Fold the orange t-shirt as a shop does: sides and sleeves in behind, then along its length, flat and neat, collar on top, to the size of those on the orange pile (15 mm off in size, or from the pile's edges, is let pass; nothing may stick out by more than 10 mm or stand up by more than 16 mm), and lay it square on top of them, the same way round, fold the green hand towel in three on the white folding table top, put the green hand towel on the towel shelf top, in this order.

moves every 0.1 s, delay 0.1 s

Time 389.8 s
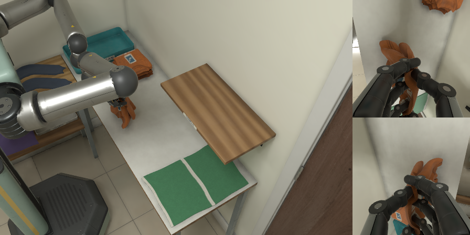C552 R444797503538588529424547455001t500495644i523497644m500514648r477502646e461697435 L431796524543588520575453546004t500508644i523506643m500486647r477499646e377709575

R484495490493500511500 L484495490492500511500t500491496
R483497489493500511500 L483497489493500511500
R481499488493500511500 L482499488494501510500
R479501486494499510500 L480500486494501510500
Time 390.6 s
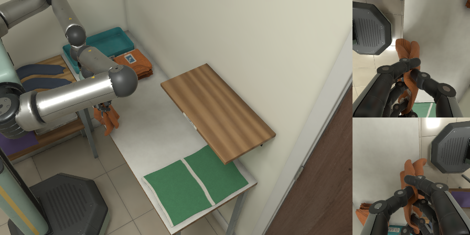C552 R428795493507599510415511449001t500496643i523497644m500514648r477502646e462694431 L415795515512599501585489552004t500507643i523506643m500486647r477499646e375710577

R488511492 L487512492498500503500r500505498
R490519494501500498500 L490519494502500498500
R494519496503500495500 L494519496504500495500
R498514498505500493500e498506508 L498514499505500493500
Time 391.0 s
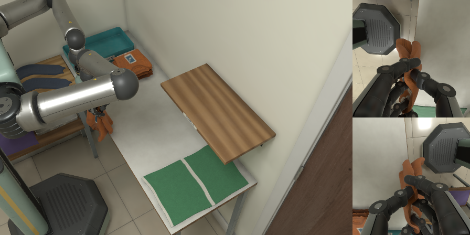C552 R421799489499600506414502448001t500496643i523497644m500514648r477502646e462699432 L408799511505600497586497552004t500507643i523506643m500486647r477499646e375714576

R502510501506500491500 L501510501505500491500
R504507502506501490500 L503508502506500490500
R505504503506501490500 L504505503506499490500
R505503503506500490500 L505503503506499490500e508498492
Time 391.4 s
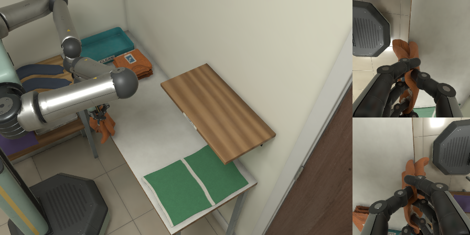C552 R422805489513598514415518450001t500496643i523497644m500514648r477502646e461701436 L409805511518598505584482551004t500507643i523506643m500486647r477499646e377717574

R506502503506500490500 L506502504506500491500e507499493
R507502503506500491500 L507502505506500491500e507500492
R499499499500500500500 L499499499500500500500e499501501
R496498497
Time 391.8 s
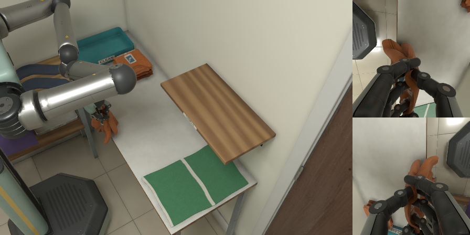C552 R425807491525594521419532452001t500496643i523497644m500514648r477502646e459702441 L412807513530595512581468549004t500508644i523506643m500486647r477499646e380717571

hold
hold
hold
hold
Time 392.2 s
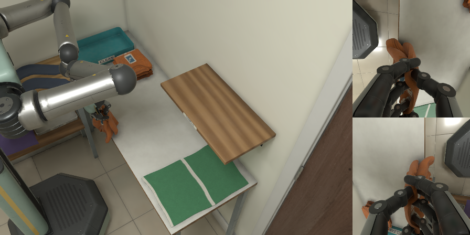C552 R424807491524595520418530451001t500496643i523497644m500514648r477502646e460701440 L411806512529595511581470550004t500508644i523506643m500486647r477499646e380717572

hold
hold
hold
hold
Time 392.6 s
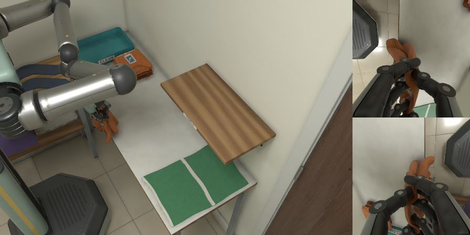C552 R424807491523595520418530451001t500496643i523497644m500514648r477502646e460701440 L411806512529595511581470550004t500508644i523506643m500486647r477499646e380717572

hold
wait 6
R501499500 L501499501e499496502
R503499502 L503499502e499493503
R504499502500500501500 L504499503e499492502
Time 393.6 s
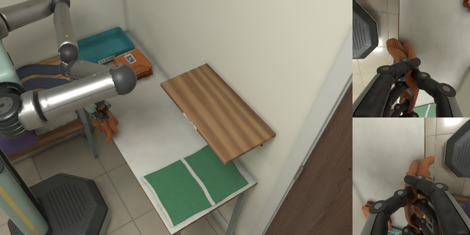C552 R425807491523595520418530451001t500496643i523497644m500514648r477502646e460701440 L412806513529595511581470550004t500508644i523506643m500486647r477499646e380716572

R504499502 L504500503500500501500e500490501
R505499503 L505499503e500490502
R505499503500500501500 L505499503e499492502
R505499503 L505500504499500500500e497491503
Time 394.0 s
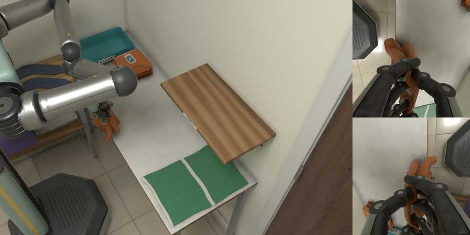C552 R427807492522595520418529451001t500496643i523497644m500514648r477502646e460701438 L414806514528595511582471550004t500508644i523506643m500486647r477499646e380712572

R506500503 L506500504e499490503
R506500504 L506500504e499492501
R507499505 L508499504e500491500
R508500504 L508500505501500500500
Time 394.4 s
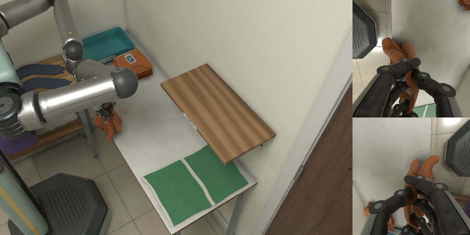C552 R430807494522596520418529451001t500496643i523497644m500514648r477502646e461701436 L417807516528596510582471550004t500508644i523506643m500486647r477499646e379708573

R508501504501500499500 L508500506501500499500
R507503503501500498500 L505502504501499498500
R504503502501501498500 L503504503501499498500
R501505501501500498500 L502506501501500498500
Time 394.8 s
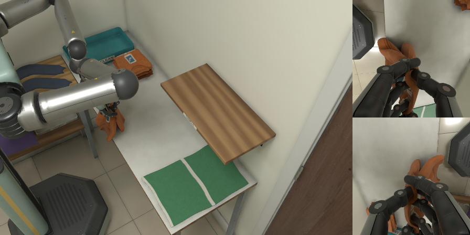C552 R433808496523595520418530451001t500496643i523497644m500514648r477502646e461702436 L420807518529595511581470550004t500508644i523506643m500486647r477499646e380707573

R500508500 L500508500
R500509500501500499500 L499509500501500499500
R499509499 L499510500
R499509499 L499509499
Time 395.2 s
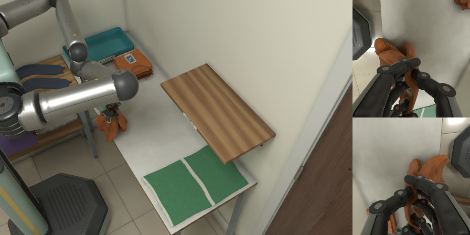C552 R434811497525595521418532452001t500496643i523497644m500514648r477502646e461705436 L421811519530595512581468550004t500508644i523506643m500486647r477499646e380710572

R499508499 L499508499
R498508499 L498508499
R498508499 L497508499
R498507499500500501500 L497507499500500501500
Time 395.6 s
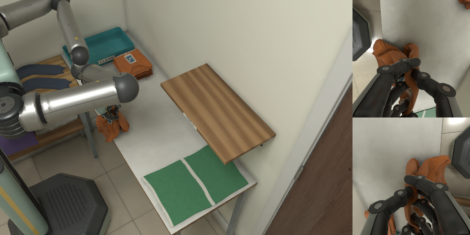C552 R434815497525594521419532452001t500496643i523497644m500514648r477502646e461708437 L421815518530594512581468550004t500508644i523506643m500486647r477499646e380713572

R498506498 L498506499
R498506498 L498506499
R498505498 L498505499
R498504498 L498504499499500500500
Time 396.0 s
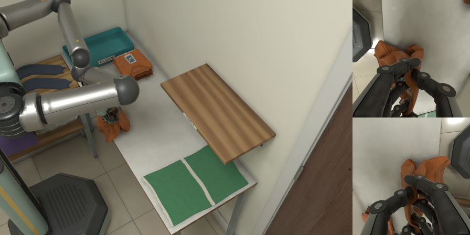C552 R433818496524595521418531452001t500496643i523497644m500514648r477502646e461710437 L420818518529595512581468550004t500508644i523506643m500486647r477499646e380715571

R498504499499500500500 L498504499
hold
hold
R499499499
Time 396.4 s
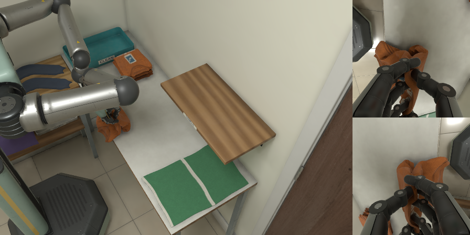C552 R433820496524595520418531451001t500496643i523497644m500514648r477502645e461712437 L420820518529595511581469550004t500508644i523506643m500486647r477499646e380716572

L499499499
hold
hold
R499496499 L498496500
R498493499500500501500 L498493499500500501500
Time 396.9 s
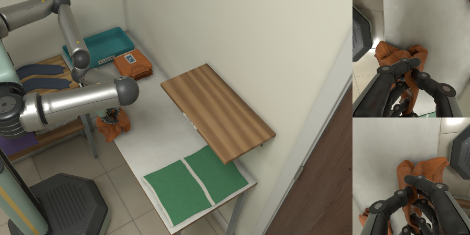C552 R433820496524595520418531451001t500496643i523497644m500514648r477502645e461712437 L420820518529595511581469550004t500508644i523506643m500486647r477499646e380716572

R497491498 L498491499499500501500
R497490497500500501500 L497491498499500501500
R496490497499500502500 L496490498499500501500
R496491497 L495491497499500502500
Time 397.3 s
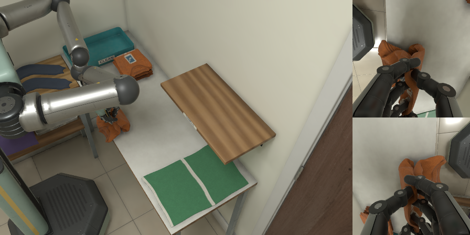C552 R432816495522595520418529451001t500496643i523497644m500514648r477502646e461710436 L419816517528595510581471550004t500508644i523506643m500486647r477499646e380714572

R495491497499500502500 L494491497499500502500
R494492497499500502500e500492500 L494492496498500501500
R493494495498500503500 L493494495498500502500
R491495494498500504500 L491495495498500504500
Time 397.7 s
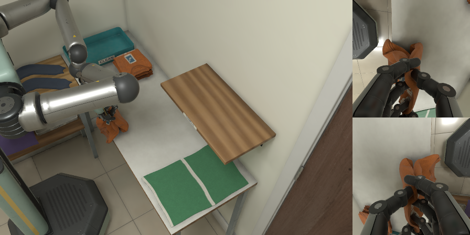C552 R430813494519596518417526451001t500496643i523497644m500514648r477502646e461707436 L417813516526596508582474551004t500508644i523506643m500486647r477499646e379712573

R490496494498500505500 L490495494497500505500
R489496493497500505500 L490496493497500505500
R489498493497500504500 L490499493497500504500
R490500494497500504500 L490501494497500504500
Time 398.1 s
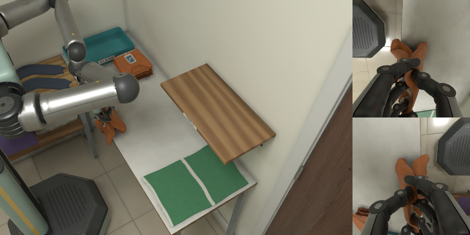C552 R425812492512598515415518450001t500496643i523497644m500514648r477502646e462706435 L413812513519598504584482551004t500508644i523506643m500486647r477499646e378711574

R491505495498500504500 L491505495498500504500
R493508495498500503500 L492508496498500503500e500503499
R495510495 L494510497499500502500
R496510497499500502500 L496510498499500502500
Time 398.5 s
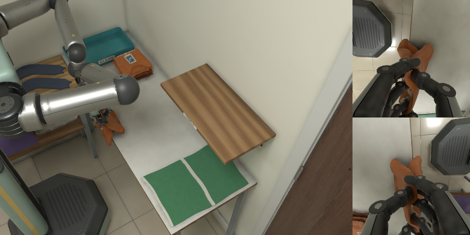C552 R422814490507599511415512449001t500496643i523497644m500514648r477502646e462707435 L409815512514599501585488552004t500507643i523506643m500486647r477499646e378712574

R497510499 L497510498
R498510499 L497510499
R498509499 L498509499
R498509499 L499509499
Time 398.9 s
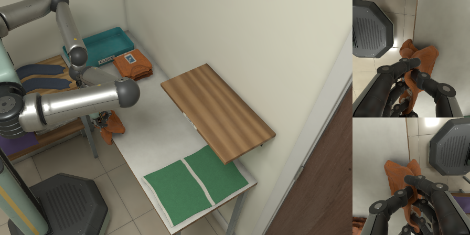C552 R421819489506599511415510449001t500496643i523497644m500514648r477502646e462711435 L408819511512599500585489552004t500507643i523506643m500486647r477499646e378716573

R498509498 L498509499
R499508499 L498508499
R500506500 L499506500
R499505499 L499506500
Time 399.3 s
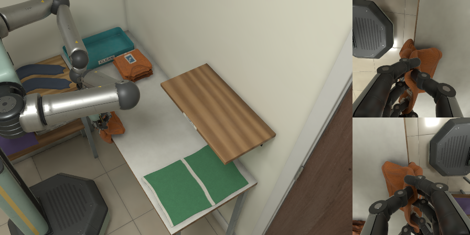C552 R421823489506599511414510449001t500496643i523497644m500514648r477502646e462714435 L408823511512599500585489552004t500507643i523506643m500486647r477499646e378719573

R499503499
hold
hold
hold
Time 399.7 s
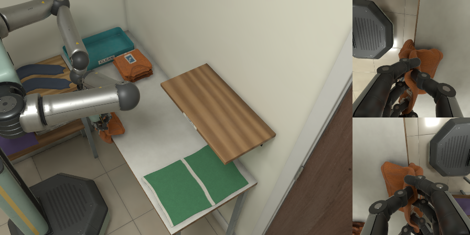C552 R421824489506599511415510449001t500496643i523497644m500514648r477502646e461715435 L408824511512599500585489552004t500507643i523506643m500486647r477499646e378720573

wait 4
R497501498 L497501498
R495502497 L495503497
R494504496 L494504496
R494505496501500499500 L494504496501500499500
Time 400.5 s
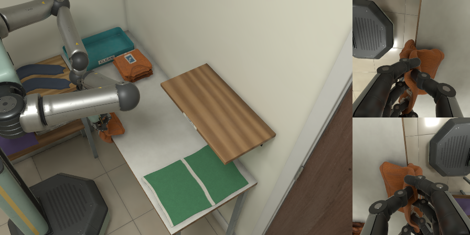C552 R420825489506599511414510449001t500496643i523497644m500514648r477502646e461716435 L407825510512599500585490552004t500507643i523506643m500486647r477499646e378720573

R493505495 L493505496
R492506495 L493506495
R493507495 L493508496500500499500
R493508496500500499500e498505505 L493508496
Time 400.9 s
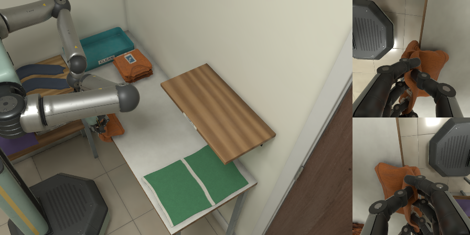C552 R418827487507599512415512449001t500496643i523497644m500514648r477502646e461719436 L405827509513599501585488552004t500507643i523506643m500486647r477499646e379723571

R494508497e498505505 L493508497501500499500
R494508496501500499500e498507502 L493509497501500499500
R495509496501500498500 L494509496501500499500
R495509496501500498500 L495509496501500498500
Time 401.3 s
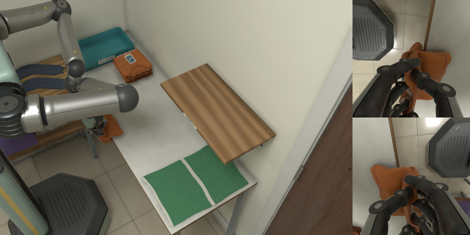C552 R415831486507599512415512449001t500496643i523497644m500514648r477502646e460721438 L402831507514599501585487551004t500507643i523506643m500486647r477499646e379726571

R496509497 L495509497501500498500
R495509497501500499500 L495510498501500499500
R496509498501500498500 L497509498501500499500
R497508498 L497508499
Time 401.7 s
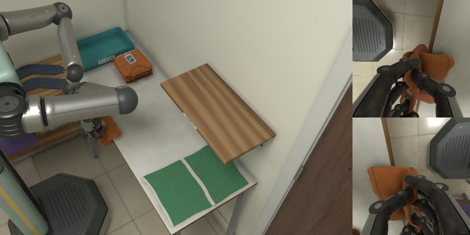C552 R413836484510599513415515449001t500496643i523497644m500514648r477502646e459725439 L400836506516599503584484551004t500507643i523506643m500486647r477499646e379730569

R498507498501500499500 L497507499501500499500
R498506498 L498506499
L499503499
hold
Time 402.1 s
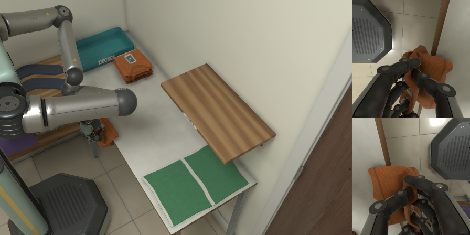C552 R412839484512598514415517450001t500496643i523497644m500514648r477502646e458728439 L399839506518598504584483551004t500507643i523506643m500486647r477499646e379733568

hold
hold
hold
hold
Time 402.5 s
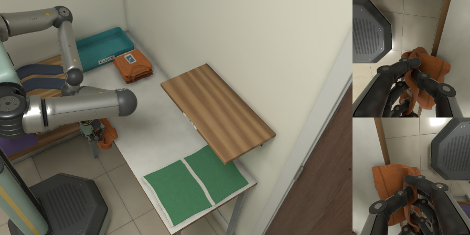C552 R412839484512598514415517449001t500496643i523497644m500514648r477502646e458728439 L399840506518598504584483551004t500507643i523506643m500486647r477499646e379733568

hold
hold
hold
hold
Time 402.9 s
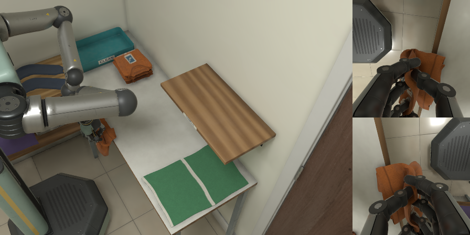C552 R412839484512598514415517449001t500496643i523497644m500514648r477502646e458728439 L399839506518598504584483551004t500507643i523506643m500486647r477499646e379733568

hold
hold
hold
hold
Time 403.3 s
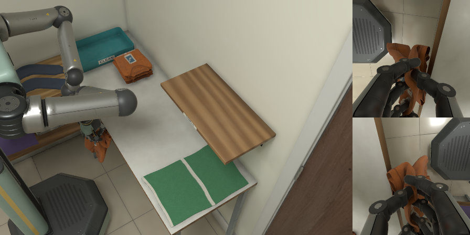C552 R412839484512598514415517450001t500496643i523497644m500514648r477502646e458728439 L399839506518598504584483551004t500507643i523506643m500486647r477499646e379733568

hold
hold
hold
hold
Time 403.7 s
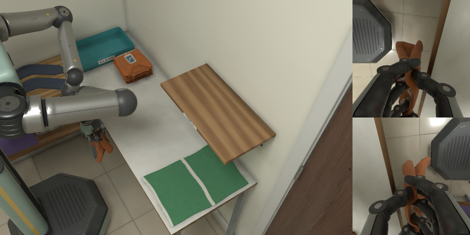C552 R412839484512598514415517450001t500496643i523497644m500514648r477502646e458728439 L399839506518598504584483551004t500507643i523506643m500486647r477499646e379733568

hold
hold
hold
hold
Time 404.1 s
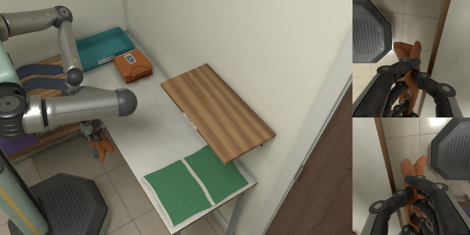C552 R412839484512598514415517449001t500496643i523497644m500514648r477502646e458728439 L399839506518598504584483551004t500507643i523506643m500486647r477499646e379733568

hold
hold
hold
hold
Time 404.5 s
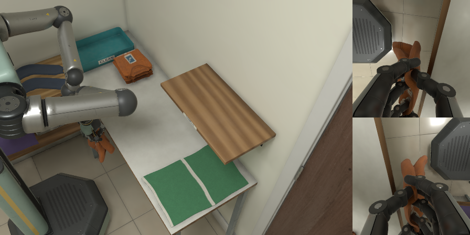C552 R412839484512598514415517449001t500496643i523497644m500514648r477502646e458728439 L399839506518598504584483551004t500507643i523506643m500486647r477499646e379733568

hold
hold
hold
hold
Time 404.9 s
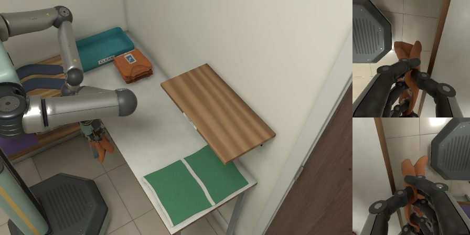C552 R412839484512598514415517449001t500496643i523497644m500514648r477502646e458728439 L399839506518598504584483551004t500507643i523506643m500486647r477499646e379733568

hold
hold
hold
hold
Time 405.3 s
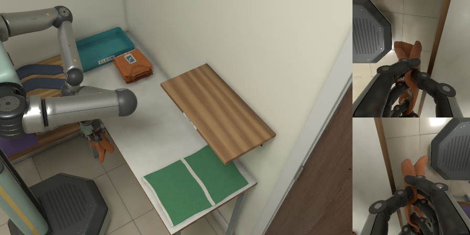C552 R412839484512598514415517449001t500496643i523497644m500514648r477502646e458728439 L399839506518598504584483551004t500507643i523506643m500486647r477499646e379733568

hold
B492500500
B479500500
B470500500
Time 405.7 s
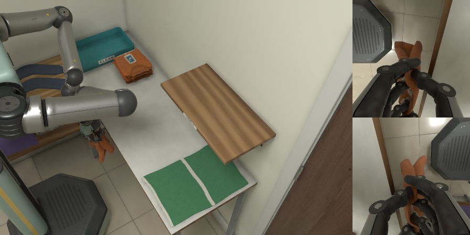C552 R412840484511598514415517449001t500496643i523497644m500514648r477502646e457728439 L399840505518598504584483551004t500507643i523506643m500486647r477499646e378733567

B473500500
L497498499500500499500 B485500500
hold
L506503504
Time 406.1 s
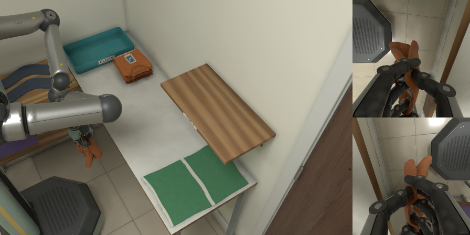C552 R401839477512598515416518449001t500496643i523497644m500514648r477502646e448728434 L388839499519598504584482551004t500507643i523506643m500486647r477499646e369733562

hold
R498499499
hold
hold
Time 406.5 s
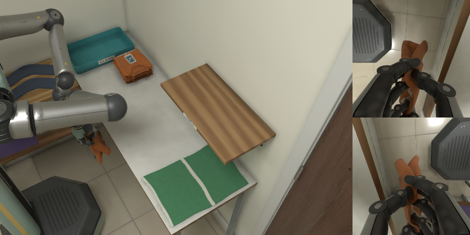C552 R403840479511598514415517450001t500496643i523497644m500514648r477502646e449728434 L390840500518598503584483551004t500507643i523506643m500486647r477499646e369733563

hold
hold
hold
hold
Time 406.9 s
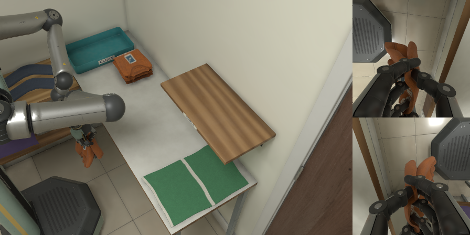C552 R403840478512598514415517449001t500496643i523497644m500514648r477502646e448728434 L390839500518598504584482551004t500507643i523506643m500486647r477499646e369733563

hold
hold
hold
R500496500 L500496500
